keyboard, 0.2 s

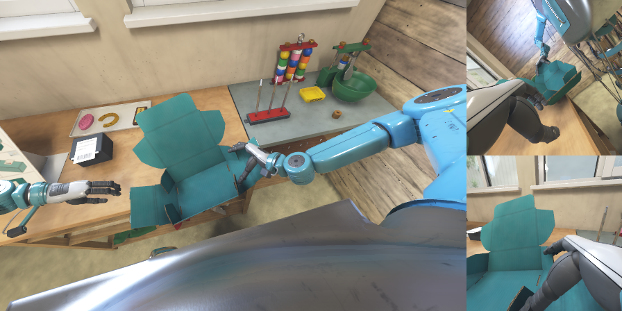R 6 482 277, -69 72 -7, -21 -10 97, 96, tips 15 -22 119, 21 101 126, 3 110 126. L -414 516 169, 40 90 15, -85 43 -31, 48, tips 15 -15 124, 21 -79 125, 4 -79 125. Base. Head -15 57. Camera 609, 0 84 54, 100 0 0

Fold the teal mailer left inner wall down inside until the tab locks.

R> d1 r3 middle -1 0 -2 L> a6 r3 s2
